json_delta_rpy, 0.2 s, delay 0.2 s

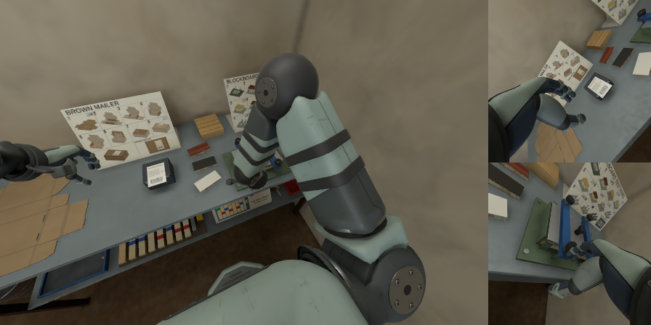R 429 -200 110, -1 0 -100, 84 -54 -1, 61, tips 13 1 104, 19 74 105, 4 75 105, -8 34 56. L 483 244 349, 1 0 -100, -99 17 -1, 36, tips 12 -15 104, 20 -63 105, 6 -63 105, -8 -34 55. Base. Head -23 53. Camera 121 -27 694, 56 -24 -80, -39 -92 0

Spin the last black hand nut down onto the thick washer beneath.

{"right": {"position": {"x": 11.1, "y": -5.1, "z": -1.2}, "grip": 0.82, "middle": {"middle_x": 0.4, "middle_y": 2.7, "middle_z": 0.3}}, "left": {"position": {"x": 1.5, "y": 0.5, "z": -0.7}}, "base": {"forward": -0.2, "left": 0.2, "turn_left": 0.1}}
